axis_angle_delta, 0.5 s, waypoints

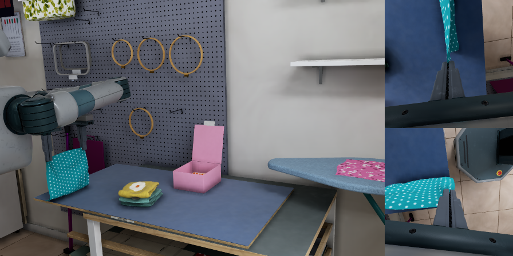R 350 91 220, 0 0 -100, -96 27 0, 2. L 556 88 220, 0 0 -100, 2 100 0, 2. Base. Camera -732 -1299 657, 84 50 -20, 50 -86 -4

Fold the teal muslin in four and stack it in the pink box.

right position: -0.2 -0.2 -0.1; rotation: -0.84 -0.02 0.54 0.1; gripper: 0.0
left position: -0.2 -0.2 -0.1; rotation: -0.73 -0.18 -0.65 0.1; gripper: 0.0
base: 0.0 0.0 0.0
